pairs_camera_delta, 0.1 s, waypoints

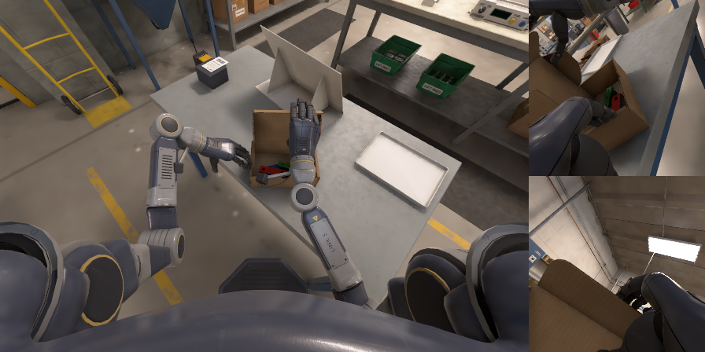R 85 -162 571, 3 -61 79, 1 -79 -61, 69, tips 15 7 124, 21 88 125, 4 92 124, -12 93 120, -28 88 110. L -111 -27 674, 17 47 87, -98 12 13, 96, tips 15 12 123, 21 -104 125, 4 -107 126, -12 -106 121, -28 -105 102. Base. Head 0 60. Camera 1455, 0 -50 -87

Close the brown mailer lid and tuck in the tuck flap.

R: position x=+0 y=-4 z=-5 rotation rx=-5.4 ry=+0.0 rz=+0.0 grip=-2 thumb thumb_x=+0 thumb_y=-1 thumb_z=+0 index index_x=+0 index_y=+0 index_z=+0 middle middle_x=+0 middle_y=-4 middle_z=+1 ring ring_x=+0 ring_y=-4 ring_z=+2 little little_x=+0 little_y=+3 little_z=-1 | L: position x=-1 y=+5 z=+6 rotation rx=-1.0 ry=-1.8 rz=+0.7 grip=-8 index index_x=+0 index_y=-2 index_z=-1 middle middle_x=+0 middle_y=+10 middle_z=+2 ring ring_x=+0 ring_y=+0 ring_z=+0 little little_x=+0 little_y=+0 little_z=+0 | base forward=+0 left=+0 turn_left=+0.0 | head pan=-0.2 tilt=-0.1
